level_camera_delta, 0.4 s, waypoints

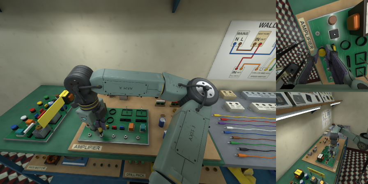R -166 420 282, 0 100 1, 33 -1 94, 21. Base. Head 4 38. Camera 506, 0 62 79, 100 0 0

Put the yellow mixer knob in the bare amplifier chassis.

R500510498499500500489 B499500500
